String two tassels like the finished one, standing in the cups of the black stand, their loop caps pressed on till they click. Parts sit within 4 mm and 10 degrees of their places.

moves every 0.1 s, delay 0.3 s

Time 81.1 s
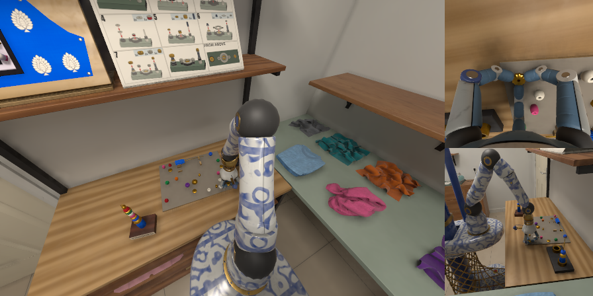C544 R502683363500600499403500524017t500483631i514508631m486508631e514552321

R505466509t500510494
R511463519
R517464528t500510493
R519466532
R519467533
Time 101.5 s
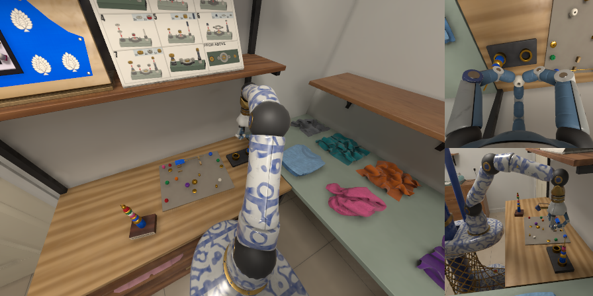C544 R528632411499600499403500525015t500484632i513507632m486508632e525560331

R513501515
R506500507i497497497m503498498
hold
hold
R500500500
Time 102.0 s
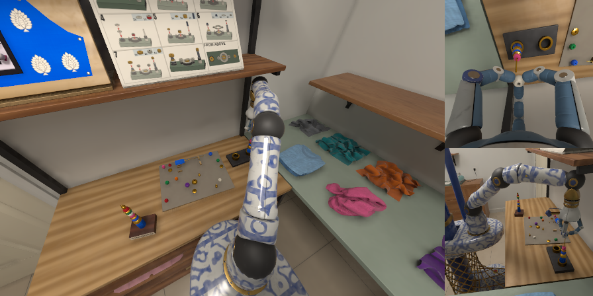C544 R538633421499600499403499525015t500484632i513507632m486508632e529572341

hold
R500500499
R500501497
R501501496
R501501496
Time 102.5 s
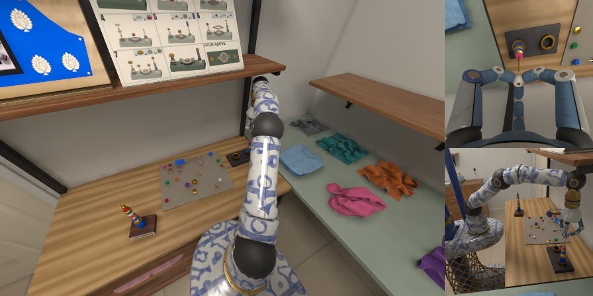C544 R538633421499600499403499525015t500484632i514507631m486508632e529572340

R501501496
R501501496
R501502498
R501503499
R500504500
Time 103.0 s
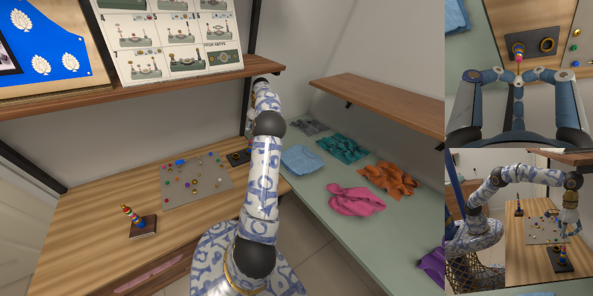C544 R538633419499600499403499525015t500484632i514507631m486508632e529569338

R500503500
R500504500
R500505500
Ri497498499
hold
